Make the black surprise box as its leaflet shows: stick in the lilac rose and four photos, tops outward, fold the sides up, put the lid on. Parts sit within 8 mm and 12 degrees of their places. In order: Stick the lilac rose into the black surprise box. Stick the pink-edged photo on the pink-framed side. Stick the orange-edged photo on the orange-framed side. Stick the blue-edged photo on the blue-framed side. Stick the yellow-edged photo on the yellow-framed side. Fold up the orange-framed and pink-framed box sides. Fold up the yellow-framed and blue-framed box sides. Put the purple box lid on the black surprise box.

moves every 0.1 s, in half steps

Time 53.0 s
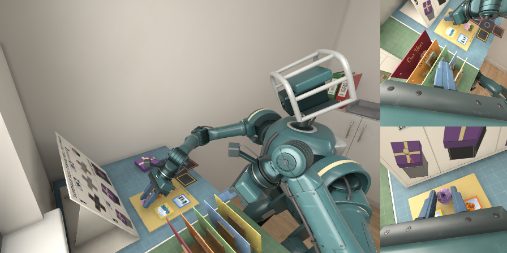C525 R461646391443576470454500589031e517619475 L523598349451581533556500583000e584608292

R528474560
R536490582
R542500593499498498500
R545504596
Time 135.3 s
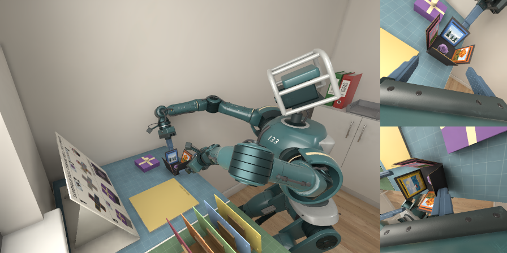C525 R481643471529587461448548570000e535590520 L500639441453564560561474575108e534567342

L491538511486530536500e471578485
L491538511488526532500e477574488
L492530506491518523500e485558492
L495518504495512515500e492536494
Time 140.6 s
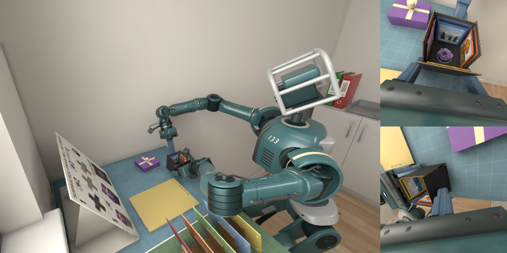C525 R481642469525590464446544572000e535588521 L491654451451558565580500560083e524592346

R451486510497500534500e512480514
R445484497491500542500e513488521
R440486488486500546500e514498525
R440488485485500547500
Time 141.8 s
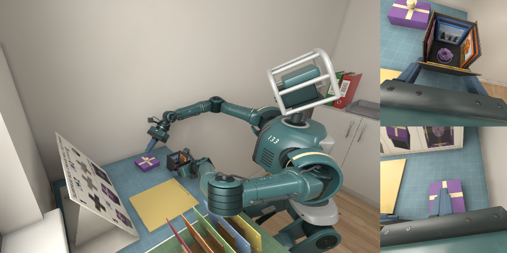C525 R449639464451567445425500567000e541595532 L491654451451558565580500560083e524593346

hold
R499508496499500498540
R495514491499500498540
R494522487500500500540
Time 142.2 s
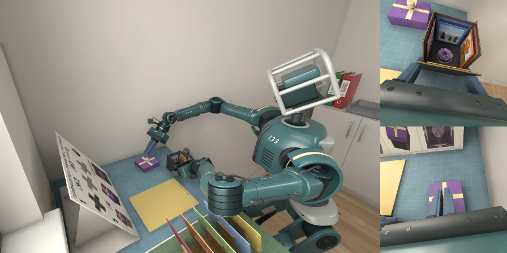C525 R449640464451567445426500567005e540596531 L491654451451558565580500560083e524593346

R494524487500500500537
R494528490
R494530492
R498530494
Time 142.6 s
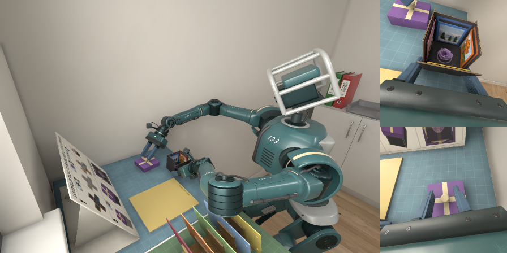C525 R447646461451567444425501567045e539599529 L491654451451558565580500560083e524593346

R497522497
R499512498
hold
R500500500
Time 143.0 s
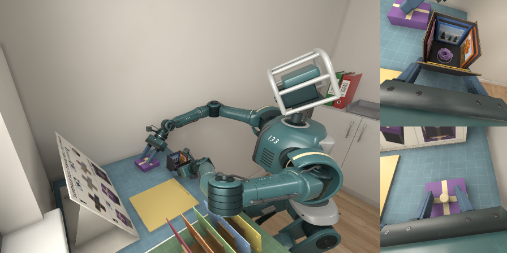C525 R447649461451567444426501567046e538601528 L491654451451558565580500560083e524593346

hold
R498500501500500500460
R500500500500500500460
R500500500500500500460
R500500500500500500466
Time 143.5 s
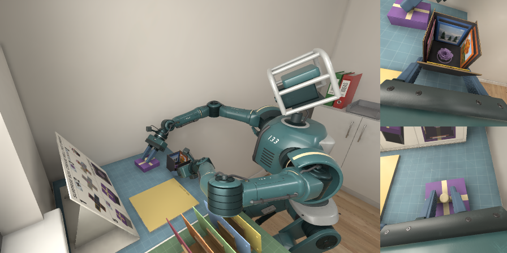C525 R447649461451567444426501567025e538601528 L491654451451558565580500560083e524593346

hold
hold
R500498500
R501490502
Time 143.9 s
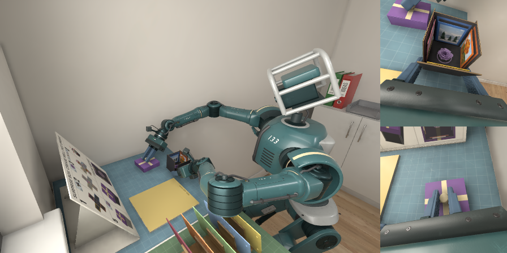C525 R447649461451567445426501567018e538601528 L491654451451558565580500560083e524593346

R501478502
R503460503
R504444505
R505430506
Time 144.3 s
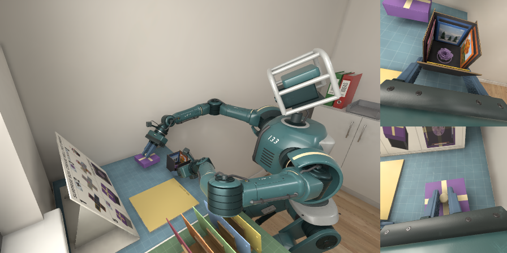C525 R447641461451567445426500567018e539597529 L491654451451558565580500560083e524593346

R507428505
R513434510e512462511
R523444517500502500500
R540460532500506500500
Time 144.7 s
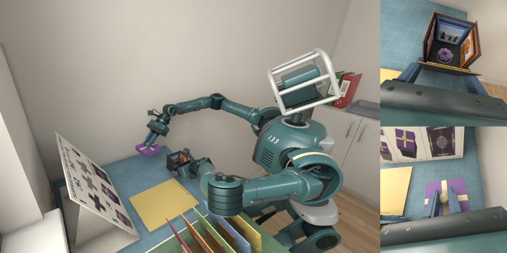C525 R449629463450567445426500567018e542589532 L491654451451558565580500560083e524593346

R555476543500510500500
R563490549500510500500
R563498546500510500500
R550502537499508498500
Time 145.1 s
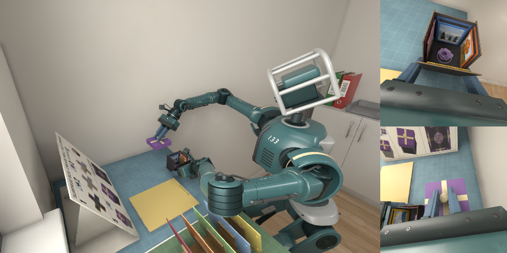C525 R461624472446567448431500572018e554585544 L491654451451558565580500560083e524593346

R534500524
R515502511502502499500
hold
hold
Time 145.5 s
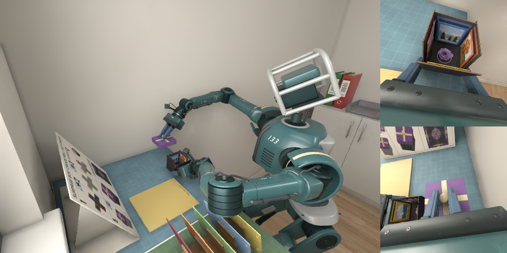C525 R467624476445567450433500574018e558585548 L491654451451558565580500560083e524593346

R500500500
R505498496
R520496477504500505500
R538496455509500508500
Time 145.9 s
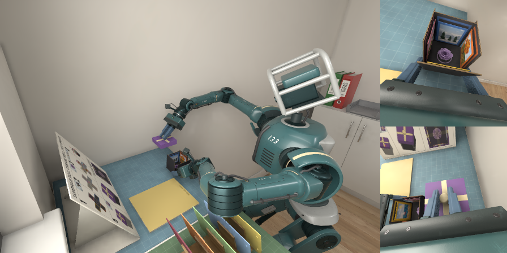C525 R469624475444567451433499574018e559584548 L491654451451558565580500560083e524593346

R549496443511500509500e504460489
R549496440511500509500e498464486
R549498443511500507500e493470482
R547500444511500507500
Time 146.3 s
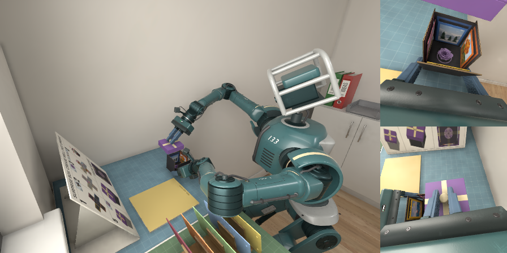C525 R479623462440567456434488574018e558577545 L491654451451558565580500560083e524593346

R544500450511500507500
R538502455508500506500
R533506459505500503500
R530508461504500502500
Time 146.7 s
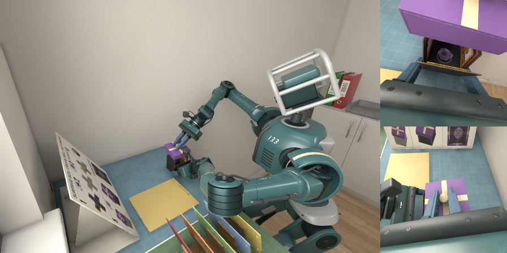C525 R487624453437567460434481573018e555574540 L491654451451558565580500560083e524593346

R521512472
R511514485
R503518495500500500500
R502518499e496500495
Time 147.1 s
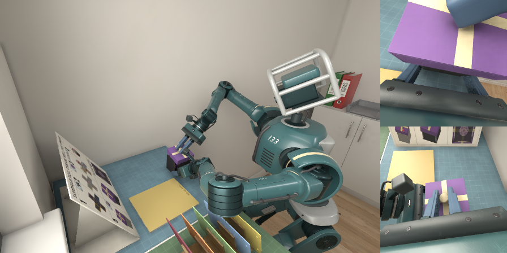C525 R491627448437567461434480573018e552574538 L491654451451558565580500560083e524593346

R500516500e496502495
R498512501
R497508503
R495502507
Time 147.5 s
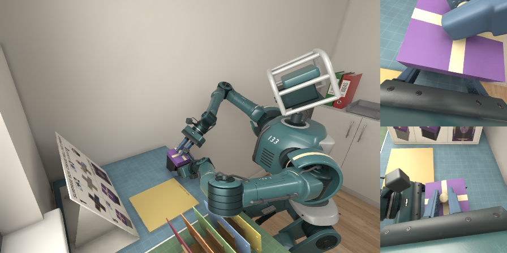C525 R490629449437567461434480573018e552575538 L491654451451558565580500560083e524593346

R492498512
R489496515496500498500
R489500515495500497500
R489504515493500495500
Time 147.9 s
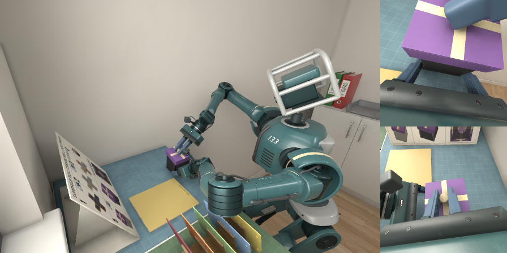C525 R489629451437567460434482573018e553576540 L491654451451558565580500560083e524593346

R489504515492500494500
R492502512492500494500
R494504508488502492500
R495508507484500487500
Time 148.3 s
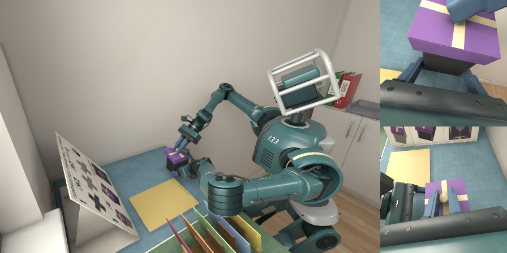C525 R487630454441567456434491574018e555578542 L491654451451558565580500560083e524593346

R497508505485500489500
R498506504491500492500
hold
hold
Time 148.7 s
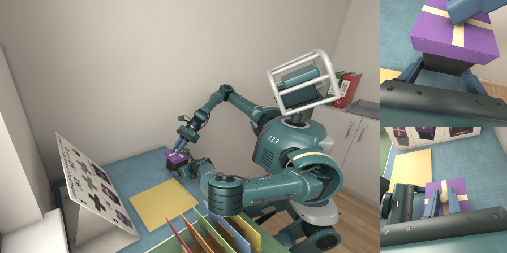C525 R486631454445567451433500575018e556580544 L491654451451558565580500560083e524593346

hold
R498504501 L500500500500500500526
R498506504
R500508503
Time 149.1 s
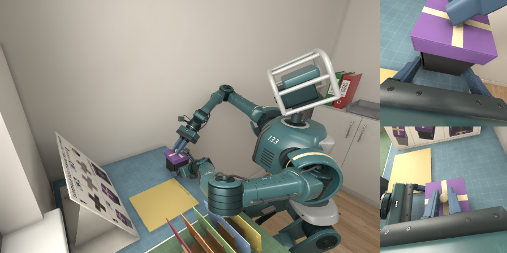C525 R486632455445567451433500575018e556580544 L491654451451558565580500560098e524593346

R501508502e501498502 L502500499
R502508499e499496498 L505500496
R500508497 L509496492499498498500
R502508499 L517486480495498494500
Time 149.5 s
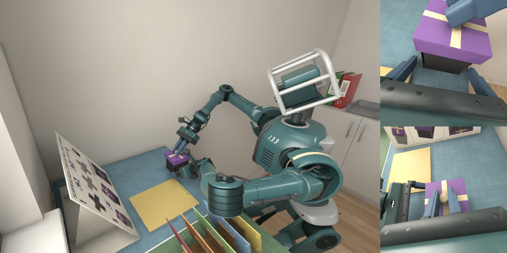C525 R486634455445567451433500575018e555580544 L492654450451559564580500561109e525592345

R500508500 L525472468491500492500
R500506500 L530454461489500493500e527416482
R500506500 L530440461488500492500e537404484
R501506502 L525434468488500489500e543398492
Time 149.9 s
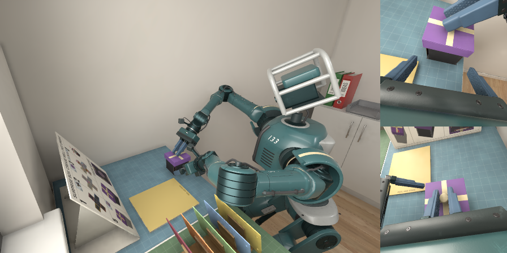C525 R486635455445567450433500575018e555581544 L498645442454566560579500561109e530577341

R500508500 L520436475488500489500e548402501
L514444480488500492500e546412508
L511456485488500492500
L505474493
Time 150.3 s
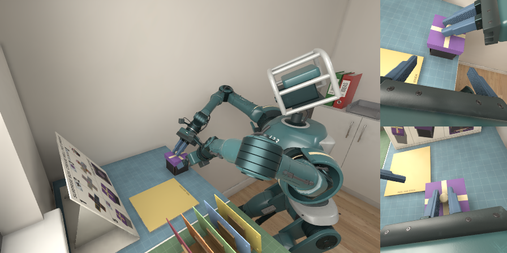C525 R486635455445567450433500575018e555581544 L502633438459573554579500561109e539559342

hold
hold
hold
R500500500500500500500
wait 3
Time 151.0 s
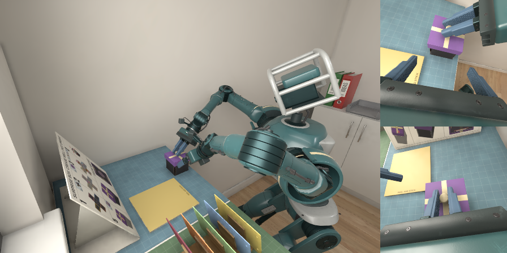C525 R486635455445567450433500575018e555581544 L502631438459574553579500561109e540558342

R500500500500500500527
hold
hold
hold
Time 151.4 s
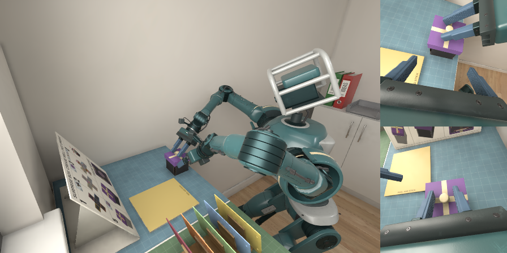C525 R486635455445567450434501575044e555581544 L502631438459574553579500561109e540558342

hold
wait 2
R501498502
R503492503
R505474506
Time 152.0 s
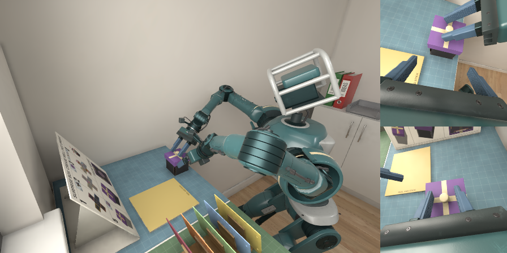C525 R487633455445567450433500575045e556581544 L502631438459574553579500561109e540558342

R511454509
R516440513
R519434516
R514444514e526478509
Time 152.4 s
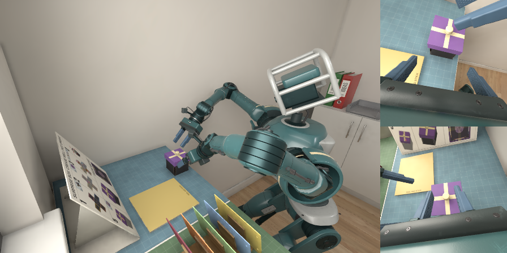C525 R489622458444567450434500575045e561577547 L502631438459574553579500561109e540558342

R511462509
R507480505502500499500
hold
hold
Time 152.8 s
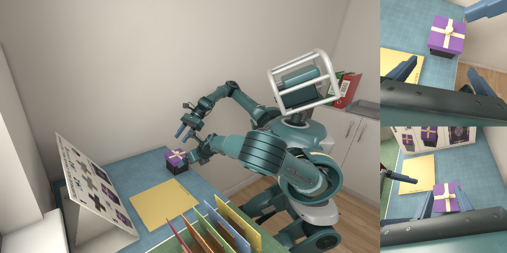C525 R491617459445567451434500575045e564575548 L502631438459574553579500561109e540558342

hold
hold
hold
hold
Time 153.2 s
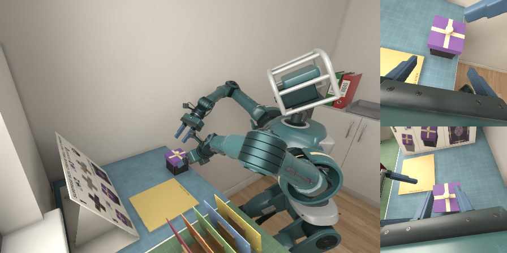C525 R491617459445567451434500575045e563575548 L502631438459574553579500561109e540558342

hold
hold
